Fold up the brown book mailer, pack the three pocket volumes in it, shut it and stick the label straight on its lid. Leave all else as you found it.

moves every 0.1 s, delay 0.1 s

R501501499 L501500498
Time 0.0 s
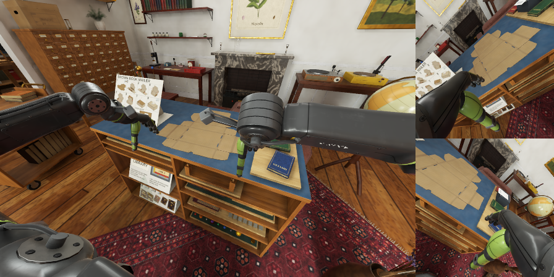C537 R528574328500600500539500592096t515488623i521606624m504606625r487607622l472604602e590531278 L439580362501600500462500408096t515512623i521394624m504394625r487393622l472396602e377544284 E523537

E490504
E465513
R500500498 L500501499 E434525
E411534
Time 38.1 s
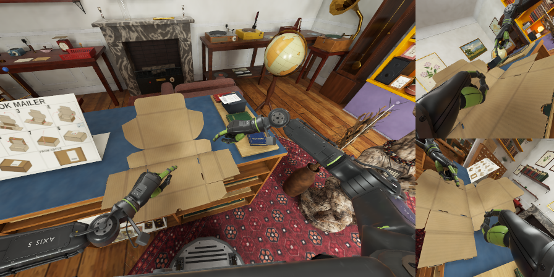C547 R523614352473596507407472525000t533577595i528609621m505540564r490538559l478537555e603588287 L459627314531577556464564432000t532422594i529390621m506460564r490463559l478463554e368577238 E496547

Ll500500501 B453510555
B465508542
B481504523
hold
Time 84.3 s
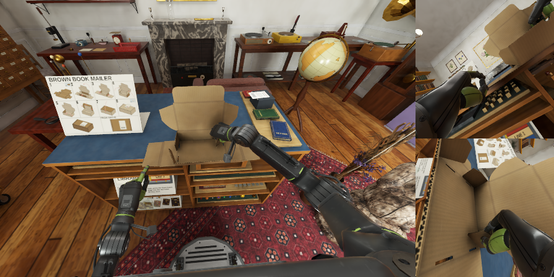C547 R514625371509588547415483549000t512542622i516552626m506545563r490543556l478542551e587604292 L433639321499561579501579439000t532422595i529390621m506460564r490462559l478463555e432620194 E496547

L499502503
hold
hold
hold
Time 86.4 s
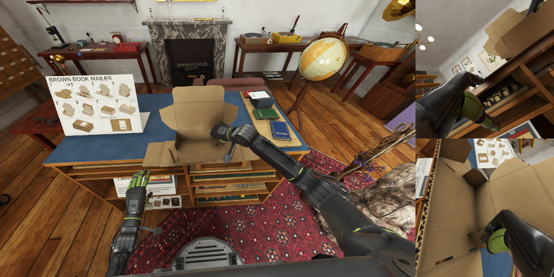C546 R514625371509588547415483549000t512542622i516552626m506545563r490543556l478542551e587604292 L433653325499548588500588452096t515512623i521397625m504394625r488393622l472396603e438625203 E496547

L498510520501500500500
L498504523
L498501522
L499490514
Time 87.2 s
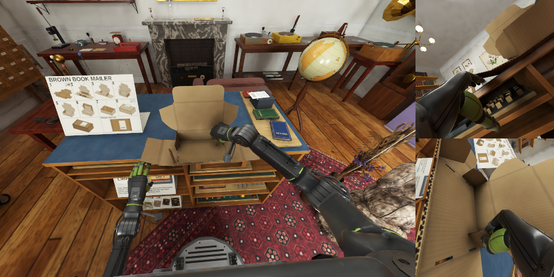C546 R514625371509588547415483549000t512542621i516552626m506545563r490543556l478542551e587604292 L431643336500549587499587451096t515512623i521397625m504394625r488393622l472396603e433627210 E496547

L506469507493503500500
L511468505493503500500
L514469505493503500500
L518472505492503500500i500497499m501499500
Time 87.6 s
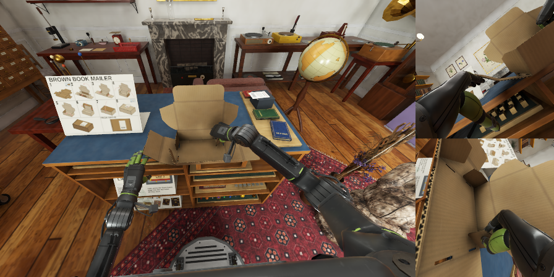C547 R514625371509588547415483549000t512543621i516553626m506545563r490543556l478542551e587604292 L435629338503558582497582442096t515512623i521397625m504394625r488393622l472396603e424626211 E496547

L522475504492504501500i500496499
L524476503491504501500i501496498
L524477502491504501500i501497499
L527482501491504501500e490501525
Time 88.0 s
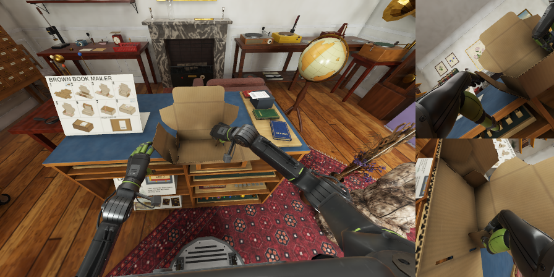C547 R514625371509588547415483549000t512543621i516553626m506545563r490543556l478542551e587604292 L445618338507568573493574433096t515512623i521394624m504393625r488393622l472396603e418626217 E496547

L530488501491503501500
L532491500490503501500
L533493500491502501500
L529495502495499500500
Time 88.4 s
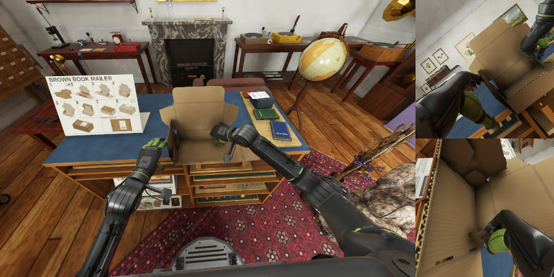C547 R514626371509588547415483549000t512543621i516553626m506545563r490543556l478542551e587604292 L458614338508577563490564424096t515512623i521392623m504393625r488393622l472396603e422629228 E496547

L525497506499497500500i501501500e526507516
L521501514499496500500e517504524
L518505521496496500500i502499500e510502534
L516509523492498501500e505499541
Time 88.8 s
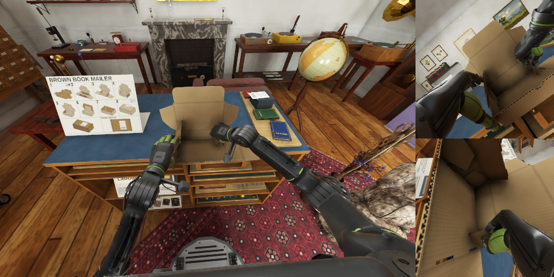C546 R514626371509588547415483549000t512543621i516553626m506545563r490543556l478542551e587604292 L467613342505579561494562421096t515513623i520393624m504393625r488393622l472396603e431631237 E496547

L516510522488499501500e501495546
L515510519484500501500e496491552
L514510517482502501500i502502501e491486555
L511510512481503502500t500498501e488481552
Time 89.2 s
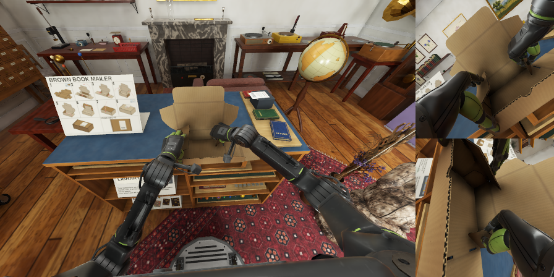C547 R514626371509588547415483549000t512543621i516553626m506545563r490543556l478542551e587604292 L474616349503590544494544411096t515513623i521393624m504393625r488393622l472396603e429627257 E496547

L509510508480503502500i501503501e488478548
L509511506480504502500m500501500e493478542
L509512504480505502500i500501500e496480537
L506509501482507502500t501498501i499499500e493481530
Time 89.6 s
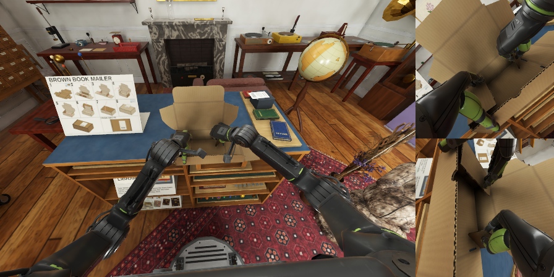C547 R514626370509588547415483549000t512543621i516553626m506545563r490543556l478542551e587604291 L478620350502598517487517402096t515513623i522396625m504392625r488392622l472396603e426619274 E496547

L500507497485510502500m500502501e491484520
L493504492489514502500i499499500m500501500r500503500
L489502489491517502500t500501500r500505501
R500517498 L487501490493518502500
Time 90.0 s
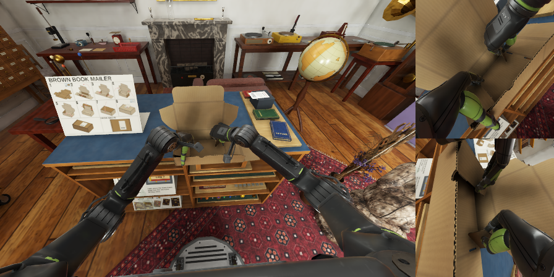C547 R513626370509588547415482549000t512543621i516553626m506545563r490543556l478542551e587604291 L476621346499600500468500405096t515511623i521394624m504394625r488390620l472396603e420614279 E496547

L487501492495518502500m500499500r499506502
L488504495497518501500
L488506498498519501500r499507502
L488507499499519502500
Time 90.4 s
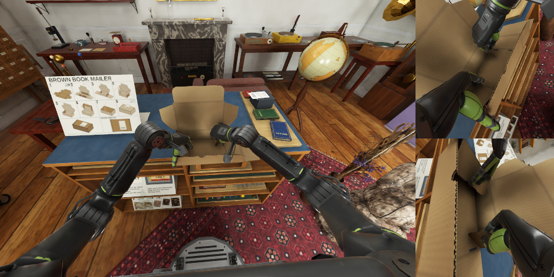C547 R514626370509588547415482549000t512543621i516553626m506545563r490543556l478542551e587604291 L471622343496600497443495418096t515512623i521394624m504393625r487391621l472396603e413611279 E496547

L489506500501519502500r500507502
L491507503505517502500
L492508507508516501500
L493509509510515501500
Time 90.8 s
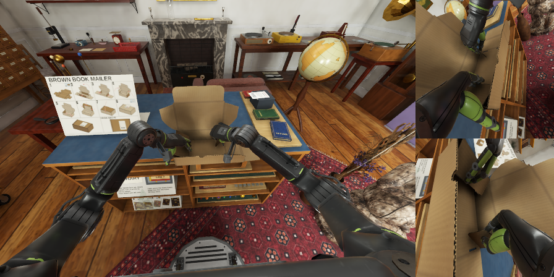C547 R514626370509588547415482549000t512543621i516553626m506545563r490543556l478542551e587604291 L467624344493600505424498436096t515512623i521394624m504393625r488396622l472396603e408610277 E496547

L492508510511515502500
L492508510512515502500r499501500
L493508509511514502500r499500500
L495506507507508501500r499499500
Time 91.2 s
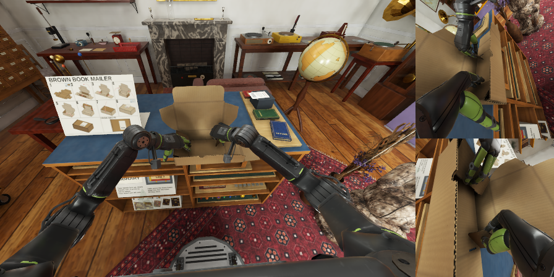C547 R514626370509588547415483549000t512543621i516553626m506545563r490543556l478542551e587604291 L465626349493597523411505455096t515512623i521394624m504393625r488396622l472396603e403609274 E496547

hold
L499503502500500500500m499501500r499499500
Lr499499500
hold
L499502502499501500500t500491501i500505501r500499500l500504502
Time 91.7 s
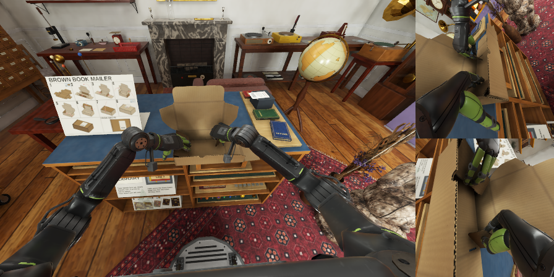C547 R514626370509588547415483549000t512543621i516553626m506545563r490543556l478542551e587604291 L464626349494596526410506457096t515512623i521394624m504393625r487394622l472396603e403609273 E496547

L498503507496506500500i500501500
L497504512493512501500t500492501i500499500l500505502
L496504515492516501500t500494500r501500500l500505502
L495504516492516500500t500494500l500505502
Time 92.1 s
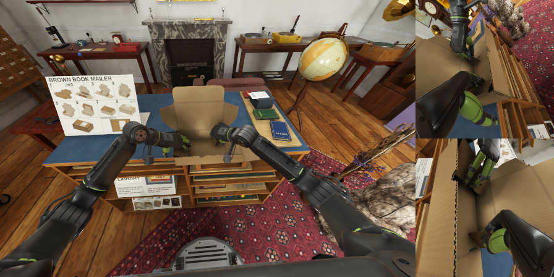C547 R514626370509588547415483549000t512543621i516553626m506545563r490543556l478542551e587604291 L463627353496598518404502471092t515502624i521396625m504393625r487393622l473406607e404605280 E496547

L495504515492516500500t500495500l500506502
L496504514493515500500t499493500l500505501
L497504512495512500500t499492500l499499500
L498505508496507500500t500491500
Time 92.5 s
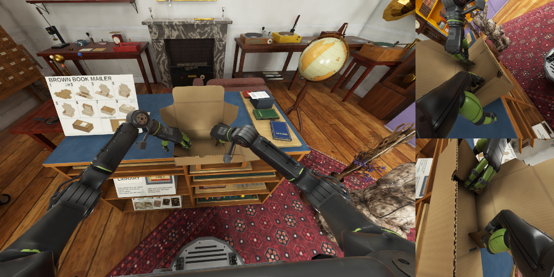C547 R514626370509588547415483549000t512543621i516553626m506545563r490543556l478542551e587604291 L462628358500600509400500493083t515493624i521395625m504394625r488393622l475413610e409599289 E496547

L500506504498503500500t500490500
L501506502t500491500
L501507500t500492500
L501507500t500494500
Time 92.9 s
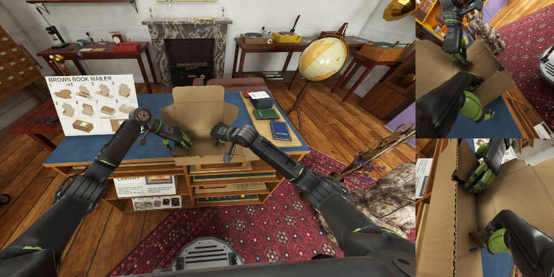C547 R514626370509588547415483549000t512543621i516553626m506545563r490543556l478542551e587604291 L462630359500600507400500496073t515482624i521395624m504394625r488393622l472410609e411598290 E496547

L501506500t500495500
L501506501t500495500
L501507501
L501506501t500497500
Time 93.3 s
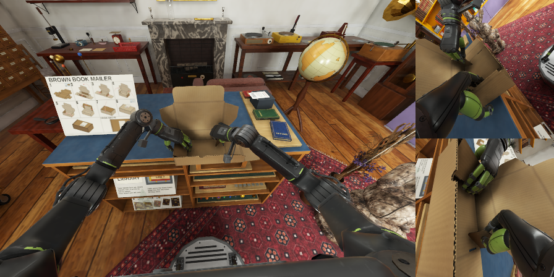C547 R514626370509588547415483549000t512543621i516553626m506545563r490543556l478542551e587604291 L463632359500600508400500495066t515476624i521395625m504394625r488393622l472409609e411599290 E496547

L501504500t500497500
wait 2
Lt500499500
R500515498 L500502501
R500512498
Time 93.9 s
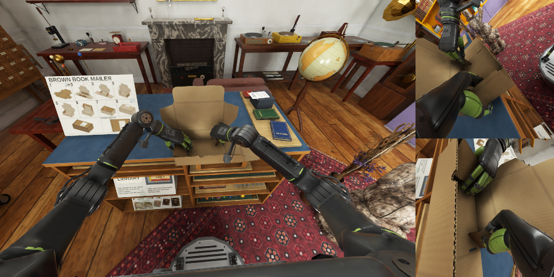C547 R514626370509588547415483549000t512543621i516553626m506545563r490543556l478542551e587604291 L463632359500600508400500495063t515473624i521396625m504394625r488393622l472409609e411599290 E496547

R500510498 Lt500501500i500502501m500502501l500491496
R499508498 Lt500497499i500504502m500503501r500501500
R499506498
R499504498 Lt500496499i500504501
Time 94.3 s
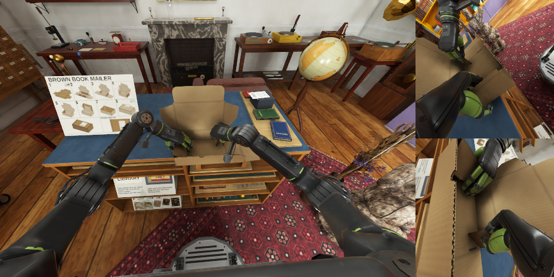C547 R514625370510588546415484549000t512542621i516553626m506545563r490543556l478542551e587604291 L463633358500600507400500495060t515472624i521398625m504396626r488394622l473402606e411599290 E496547

R499504498 Lt500496499i500503501m500501500
Lt500496499i500502501m500501500
Lt500494499i500502501m500502500r500501500l500499500
Lt501494498i500503501
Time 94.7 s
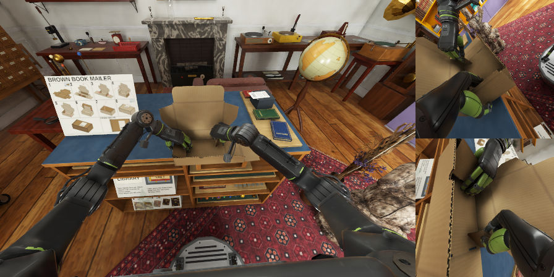C547 R514625369510589545415484549000t513542622i516553626m506545563r490543556l478542551e587604291 L463633358500600507400500495055t515469623i521401626m504397626r488395622l473402605e411599289 E496547

L501500499t501493498i500505501m500502500l500501500
Lt501492498i500505501m500502500r500501500l500499500
Lt501491497i500505501m500502500l499497499
Lt501489497i500505501m500503500r500501500l500501501
Lt501488496i500506501m500503500r500501500l500499500
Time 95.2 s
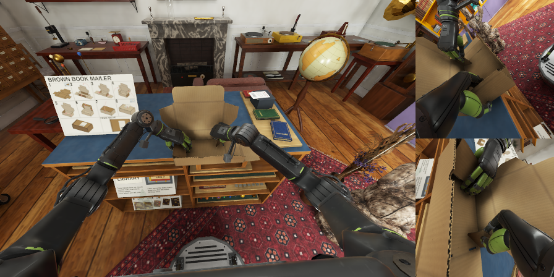C547 R514625369510589545415484549000t513542622i516553626m506545563r490543556l478542551e587604291 L463633358499600507400500495051t516468623i521403627m504400626r488396622l472399604e411599289 E496547

L500499499t501487496i499507501m500503500r500502500l500501501
L500498499t501486495i499507501m500503500l500501501
L500498500t501485495i499507501r500502500
R499504498 L500498500t501484495i500508501m500502500r500502500
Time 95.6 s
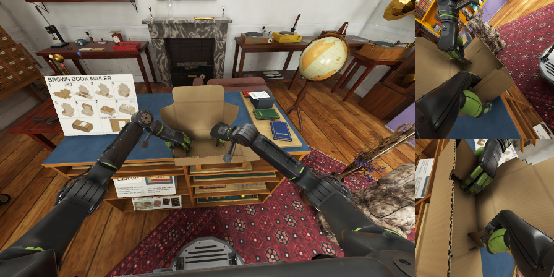C547 R514625369510589545415484549000t513542622i516553626m506545563r490543556l478542551e587604291 L463632358499600507400500495046t516466623i521405627m504404626r488398622l472402606e411599289 E496547

Rt507532481 L500498500i500509501m500502500r500502500l500502501
L500498499t501483494i500510501m500503500r500503500l499502501
L500498499t501482493i500510500m500503500
L500498499t501481493i500511500m500503500r500503500
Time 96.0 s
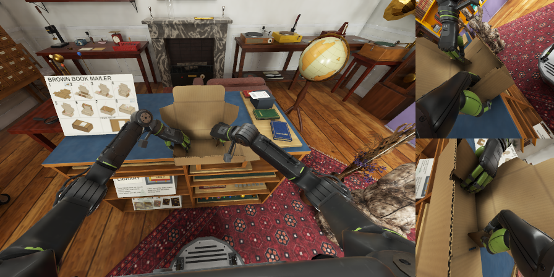C547 R514625369510589545415484549000t512542622i516553626m506545563r490543556l478542551e587604291 L463632358499600507400499495041t516463622i521407627m504407626r488401622l472405607e411599289 E496547

L500497500t501481492i500512500m500503500r500503500l500502501
Lt501480491i499513500r500503500
L500498500t501479491i499514500m500503499r500503500
L500498499t501478490i499515500r500504500l500502501
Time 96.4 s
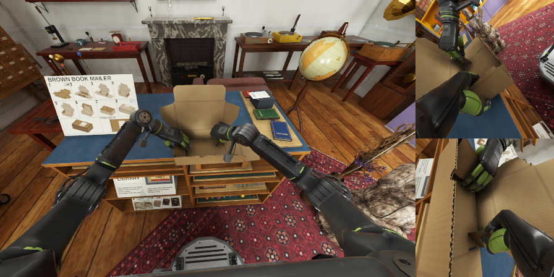C547 R514625369510588546415484550000t512542621i516553626m506545563r490543556l478542551e587604291 L462632358499600507400499495036t516461622i521408626m504411626r488404622l472407608e411599289 E496547

L500497499t502477490i500516500m500503499
Lt502476489i500518500m500503500r500504500l500502501
L500498500
Lt503474488i500519500m500503500r500505500l500502501
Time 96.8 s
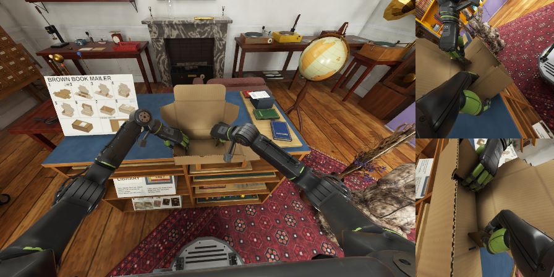C547 R514625369510588546415484549000t512542621i516553626m506545563r490543556l478542551e587604291 L462631358499600507400499495035t516460622i521408626m504412625r488405622l472409609e410599289 E496547

Lt503473487i500520500l500501500
hold
Lt503471485i500521499m500504499r500506500
L500498499
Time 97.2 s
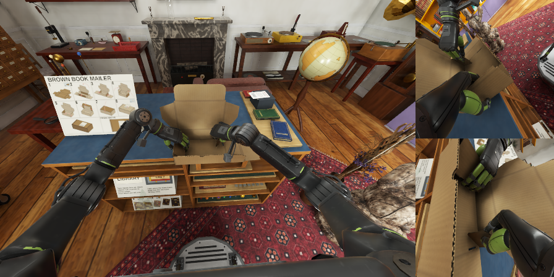C547 R514625369510588546415484549000t512542621i516553626m506545563r490543556l478542551e587604291 L462631358498600507400499495034t516460622i521409626m504413625r488406622l473412609e410598289 E496547

Lt503470484i500522499m500504500
Lt503469483m500504500r500506500
L500498500
L500497499
L500497499
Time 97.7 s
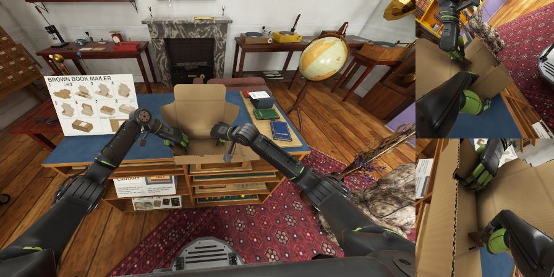C547 R514625369510588546415484549000t512542621i516553626m506545563r490543556l478542551e587604291 L462630358498600507400499495033t516460622i521409626m504413625r488406622l473412610e410598289 E496547

hold
hold
hold
L500501499
L500503499
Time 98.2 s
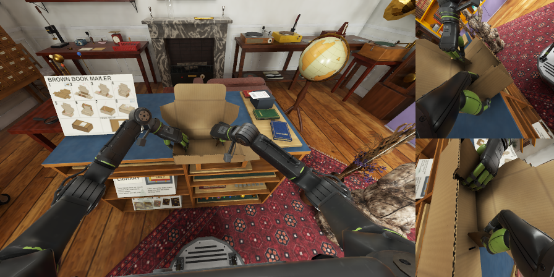C547 R514625369510588546415484549000t512542621i516553626m506545563r490543556l478542551e587604291 L462630358498600507400498495033t516460622i521409626m504413625r488406622l473412610e410598289 E496547

L501504499
L501504500
L501505500
L501506499500500499500
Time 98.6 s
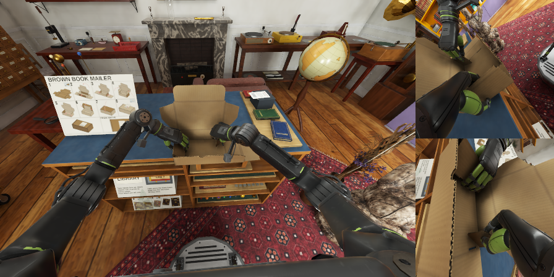C547 R514625369510589545415484549000t512542621i516553626m506545563r490543556l478542551e587604291 L462632358499600507400499495033t516460622i521410626m504413625r488406621l473412610e411599289 E496547

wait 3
Li500522499r501507500l498497499
hold
L501500499
hold
